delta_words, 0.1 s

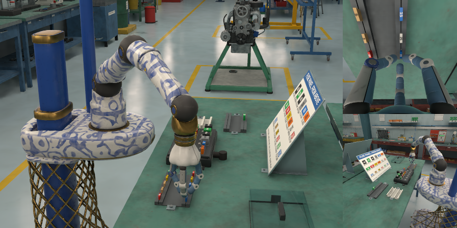R 35 657 1260, 1 100 0, 77 0 -64, 15, tips 0 -16 147, 13 8 146, -13 8 146. Base. Camera 705, 0 32 95, 100 1 0

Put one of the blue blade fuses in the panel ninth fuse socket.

R down 1 tipaway 0t500500500i500500500m500500500 B500500500
